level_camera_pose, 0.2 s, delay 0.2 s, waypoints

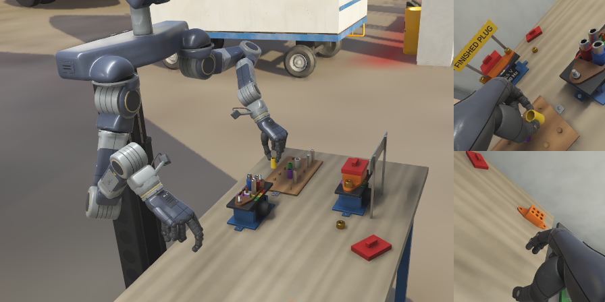R -156 661 980, 0 100 0, 88 0 -47, 69, tips 15 5 125, 24 88 126, 6 89 126, -10 40 66, -21 39 60. L 113 696 1507, 0 100 0, -71 0 70, 7, tips 15 -32 124, 15 -63 125, 7 -43 65, -10 -41 58, -21 -40 52. Base. Camera 1668, -3 40 92, 100 7 0
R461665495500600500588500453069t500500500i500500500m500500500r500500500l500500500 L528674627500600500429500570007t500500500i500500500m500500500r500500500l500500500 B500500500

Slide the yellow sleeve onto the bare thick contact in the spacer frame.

R461665495500600500588500453070 L519663606500600500420500560000t501491497i501510497m500499498r500500499l500499499
